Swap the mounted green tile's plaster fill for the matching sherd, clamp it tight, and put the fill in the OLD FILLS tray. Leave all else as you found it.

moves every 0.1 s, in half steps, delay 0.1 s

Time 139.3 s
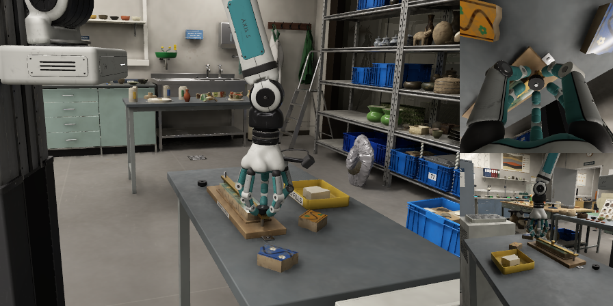C514 R520588470500600500402500480043t500471646i528491647m517524646r482524646l472491646e479432479

R492454513500452500500i501500500
R478450542500422500500
R466462566500402500500
R461480577500392500500
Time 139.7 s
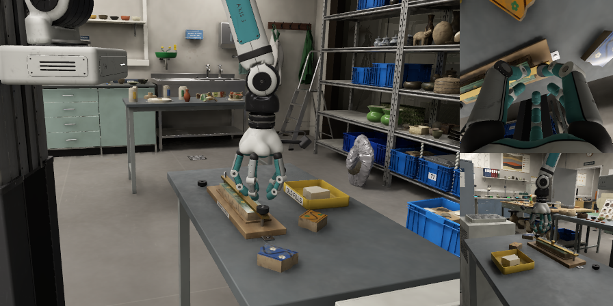C514 R517579477500600500420500440043t500470646i528491647m517524646r482524646l471491647e475425482

R461492579500388500500
R463498576500386500500
R464498572502386500500
R464498568502386502500
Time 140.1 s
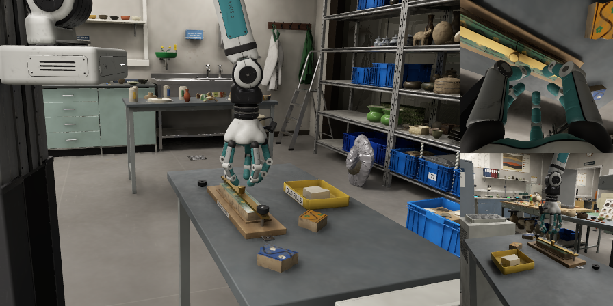C514 R509578494501600499492499400043t500470646i529491647m517524646r482524646l471491647e473420493

R466498566500386500500
R466500566500386500500
R468500566502388502500
R467498564502388502500
